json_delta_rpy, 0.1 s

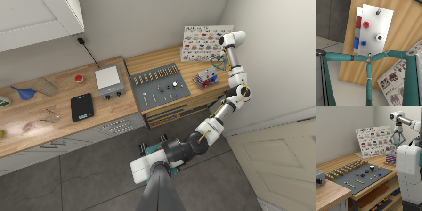R 511 -730 128, 0 1 -100, 97 -23 0, 16, tips 0 -15 166, 13 7 167, -13 7 167. Base. Camera 71 -33 973, 34 -13 -93, -36 -93 -1

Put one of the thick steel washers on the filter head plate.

{"arm": {"position": {"x": 0.0, "y": 0.1, "z": -1.9}, "grip": 0.01}}
